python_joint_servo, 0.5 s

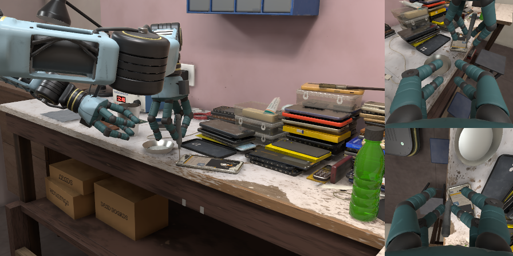R joints 79 33 -78 80 -104 101 -143, 542 -195 788, -2 -13 -99, 99 13 -4, 44, tips 19 -30 131, 19 30 131, -19 10 129, -19 -13 131. L joints 69 37 -95 108 -161 23 -35, 514 -62 777, 52 -74 -42, -82 -57 0, 20, tips 19 18 131, 19 -18 131, -19 -18 131, -19 18 131. Torso joints 540. Camera -100 -897 1070, 68 68 -27, 71 -71 1
right.servo_j([1.384, 0.579, -1.358, 1.394, -1.822, 1.757, -2.494])
right.gripper.move(0.044)
right.move_thumb(0.019, -0.030, 0.131)
right.move_index(0.019, 0.030, 0.131)
right.move_middle(-0.019, 0.010, 0.129)
right.move_ring(-0.019, -0.013, 0.131)
left.servo_j([1.198, 0.647, -1.652, 1.885, -2.816, 0.396, -0.609])
left.gripper.move(0.020)
left.move_thumb(0.019, 0.018, 0.131)
left.move_index(0.019, -0.018, 0.131)
left.move_middle(-0.019, -0.018, 0.131)
left.move_ring(-0.019, 0.018, 0.131)
torso.move(0.540)

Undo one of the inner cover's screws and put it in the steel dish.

right.servo_j([1.390, 0.636, -1.382, 1.495, -1.825, 1.719, -2.834])
right.move_middle(-0.019, -0.005, 0.122)
right.move_ring(-0.019, 0.004, 0.123)
left.servo_j([1.198, 0.646, -1.653, 1.883, -2.815, 0.396, -0.609])
left.move_thumb(0.019, 0.018, 0.130)
left.move_index(0.019, -0.018, 0.130)
left.move_middle(-0.019, -0.018, 0.130)
left.move_ring(-0.019, 0.018, 0.130)
